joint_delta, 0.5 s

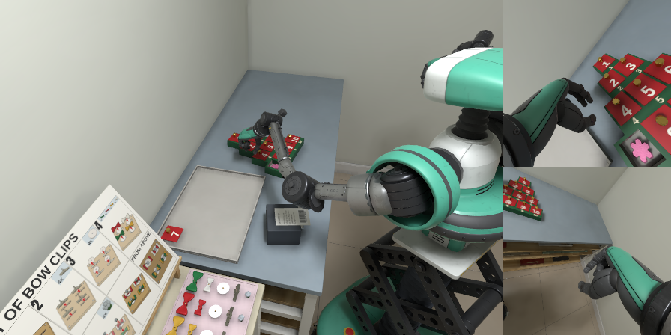R joints 20 60 37 131 74 -114 21, 364 -385 344, 0 0 -100, 100 -1 0, 10, tips 15 29 124, 15 65 126, 6 44 74, -10 40 66, -22 39 59. L joints 63 19 -41 64 19 -71 43, 708 191 92, 3 -1 -100, -96 -28 -2, 24, tips 15 -27 124, 24 -66 125, 6 -66 125, -10 -40 66, -22 -40 59. Torso joints 230. Base. Camera -202 826 928, 63 -44 -64, -58 -82 0

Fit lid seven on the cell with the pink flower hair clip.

R501501500500501500501501t500500500i500500500m500500500r500500499l500500499 L431644555613530451538499t500500500i500501500m500500500r500500499l500500499 B500500500
